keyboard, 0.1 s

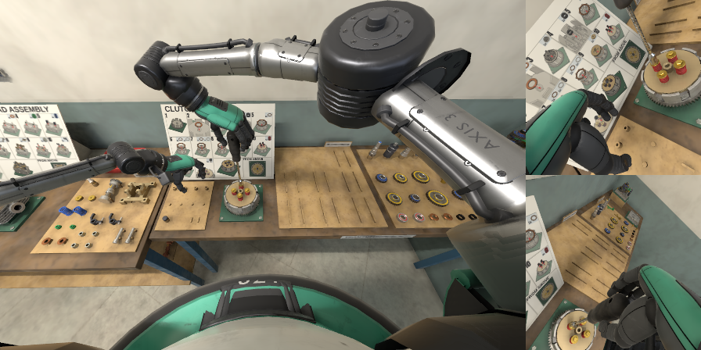R -79 316 370, 2 100 2, 100 -2 3, 37, tips 15 21 124, 22 73 126, 4 74 126, -12 71 122, -27 73 109. L -238 482 355, 1 100 -1, -56 -1 -83, 60, tips 15 -9 124, 23 -84 126, 6 -84 125, -10 -41 66, -21 -39 59. Base. Head -3 51. Camera 596, 0 78 62, 100 0 0

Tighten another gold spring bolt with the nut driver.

R> f1 q3 thumb 0 -3 1 index -1 3 0 middle 0 3 0 ring 0 3 0 little 0 3 0
